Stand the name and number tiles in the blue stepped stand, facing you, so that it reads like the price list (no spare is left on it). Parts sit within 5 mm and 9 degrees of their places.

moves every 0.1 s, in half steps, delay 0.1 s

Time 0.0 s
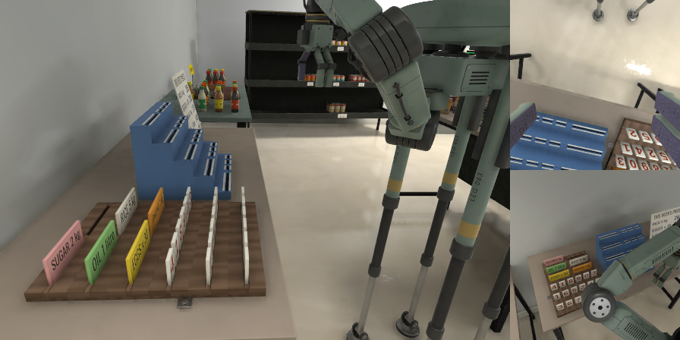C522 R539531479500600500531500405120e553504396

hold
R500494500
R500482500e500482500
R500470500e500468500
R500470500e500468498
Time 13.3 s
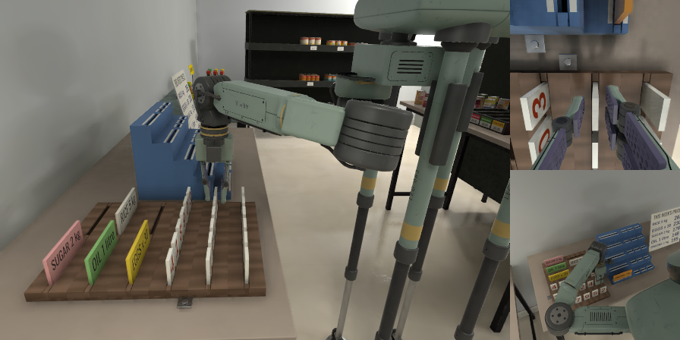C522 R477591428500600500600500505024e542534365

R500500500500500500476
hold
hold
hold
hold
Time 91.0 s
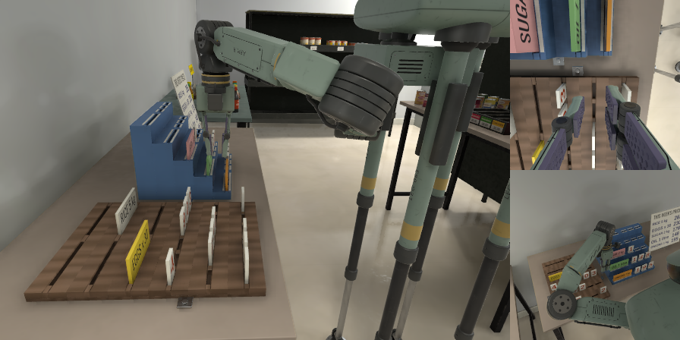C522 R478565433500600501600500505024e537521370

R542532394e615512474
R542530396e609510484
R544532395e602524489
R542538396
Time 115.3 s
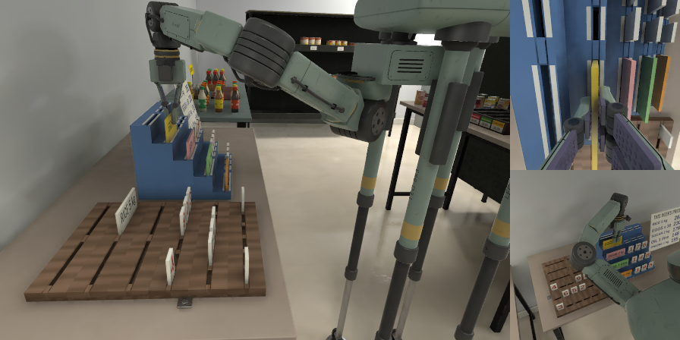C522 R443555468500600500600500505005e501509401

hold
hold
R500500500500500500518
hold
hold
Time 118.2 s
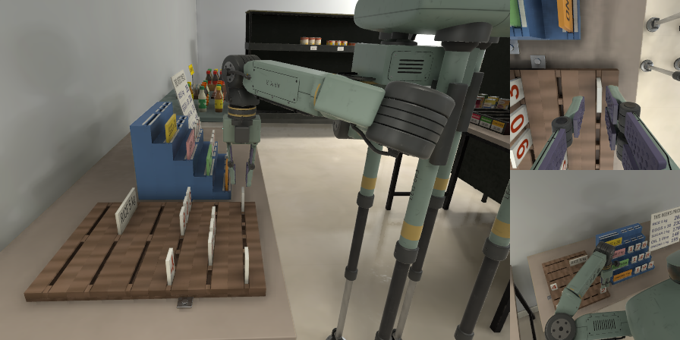C522 R493583429500600500600500505024e555529363

R500534500
hold
hold
hold
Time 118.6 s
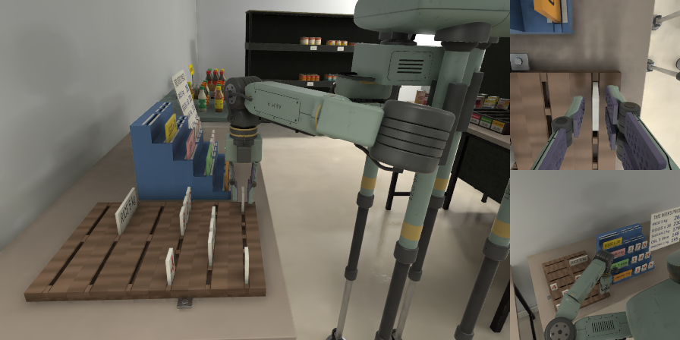C522 R493591428500600500600500505024e555533363

R500500500
R500500500500500500476
hold
hold
hold
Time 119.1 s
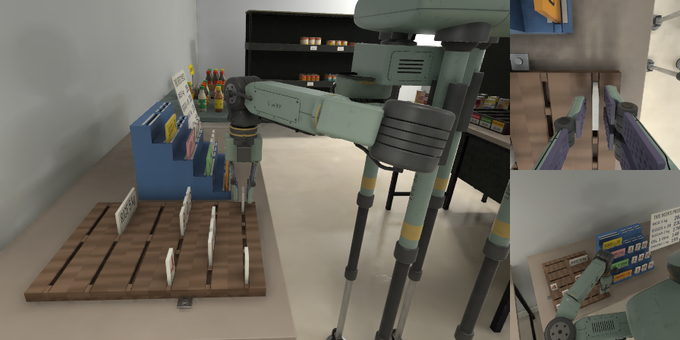C522 R493591428500600500600500505017e555533363

hold
hold
hold
hold
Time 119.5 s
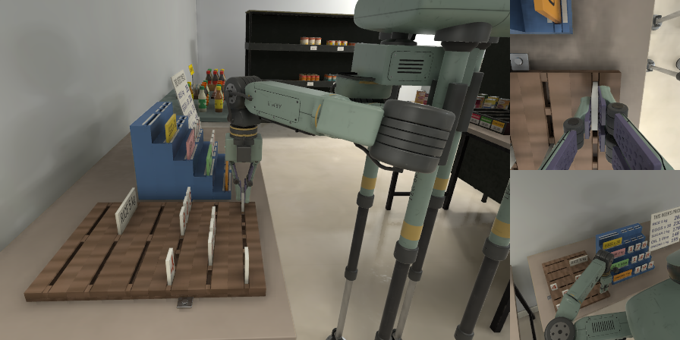C522 R493591428500600500600500505006e555533363

hold
hold
hold
hold
R500472500
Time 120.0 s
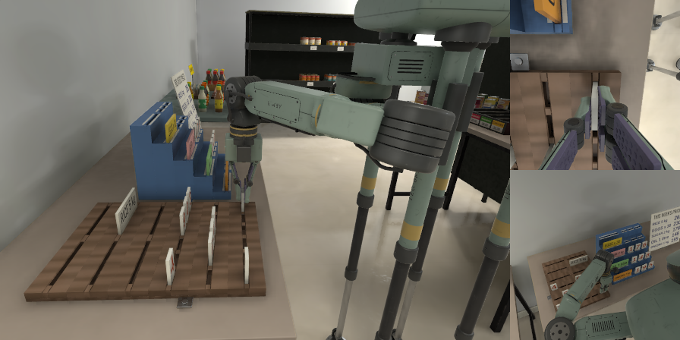C522 R493591428500600500600500505005e555533363

R498440502
R492412508
R483400521
R466404542
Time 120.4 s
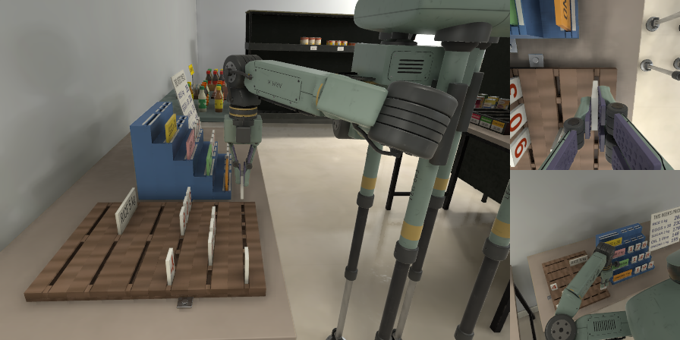C522 R492578429500600500600500505005e555528364

R451416561
R440430571
R436436578
R434442580
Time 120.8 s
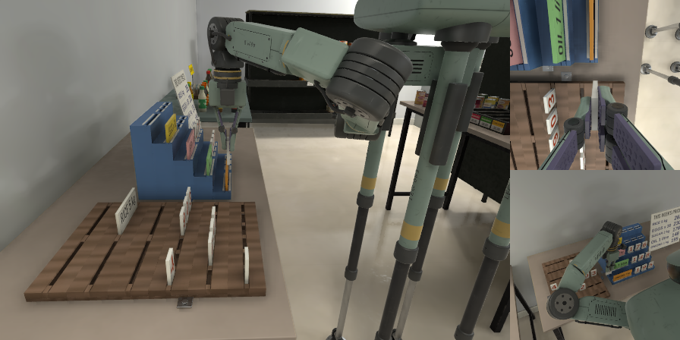C522 R482561442501600500600499505005e539515371

R432444582e405468563
R434446580e405486565
R432446582e412482573
R432446582
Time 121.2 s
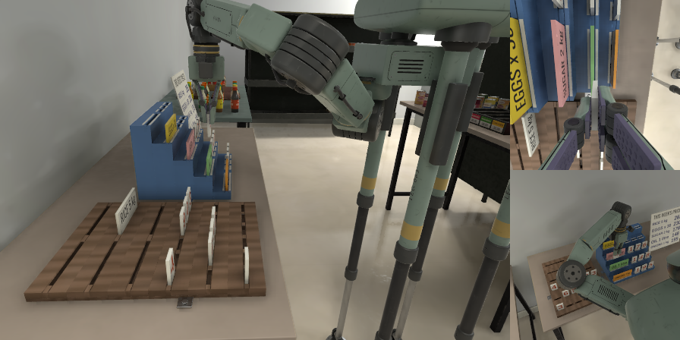C522 R468549459501600500600499505005e519508384

R434446580
R432448580
R430456582e429500592
R429476586e427514596
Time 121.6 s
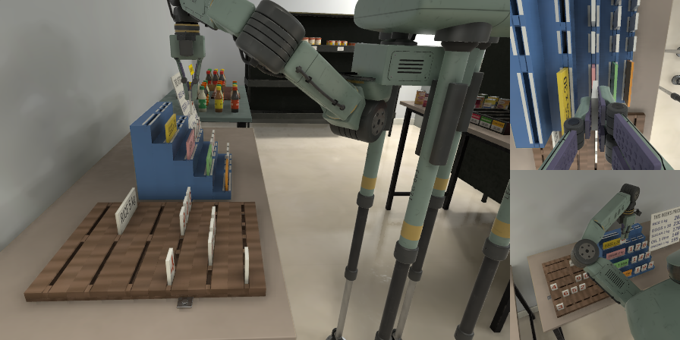C522 R454538476501600500600499505005e505502402

R432504582e439518589
R451544557
R475574527
R492576504
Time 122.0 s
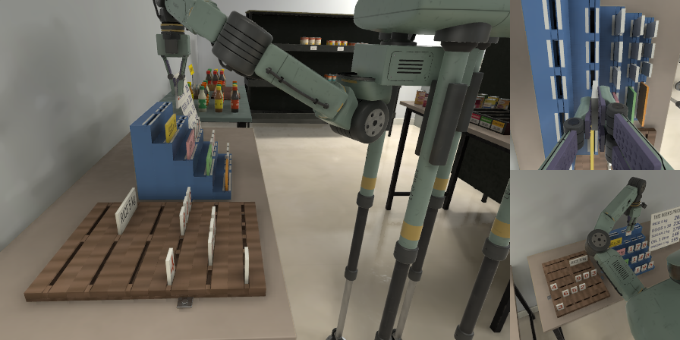C522 R442541490501600499600499505005e492505420

R498556498
R500528500
R500512500
hold
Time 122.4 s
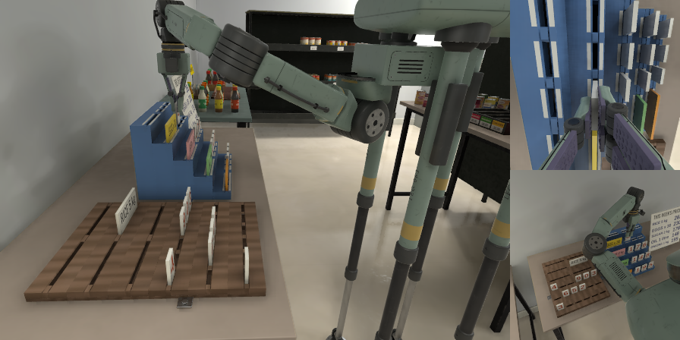C522 R442551490500600500600500505005e490511417

hold
R500508500
R500516500
R500526498
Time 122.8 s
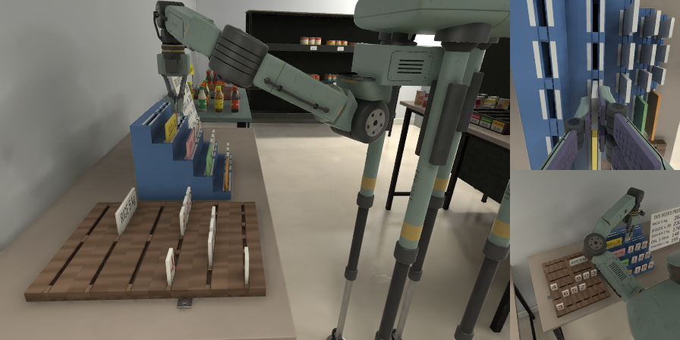C522 R442552490500600500600500505005e490511417

R500528498
R500520500
R500508500
hold
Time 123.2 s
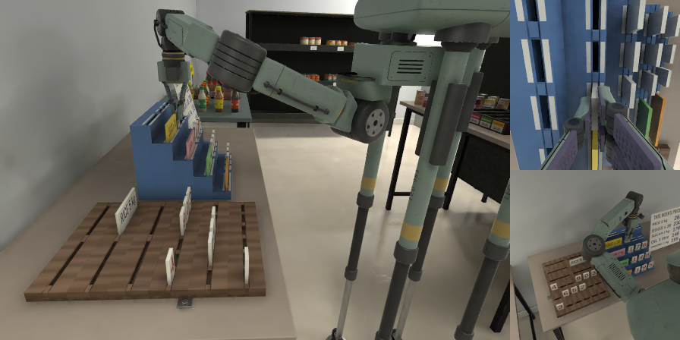C522 R442557490500600500600500505005e490513416

hold
R500500500500500500518
hold
hold
hold
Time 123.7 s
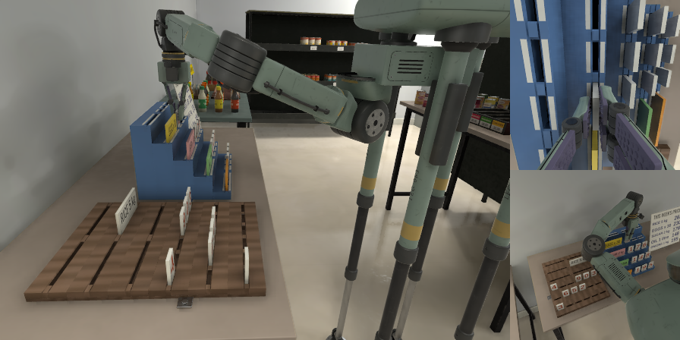C522 R442557490500600500600500505012e490513416

hold
hold
hold
hold
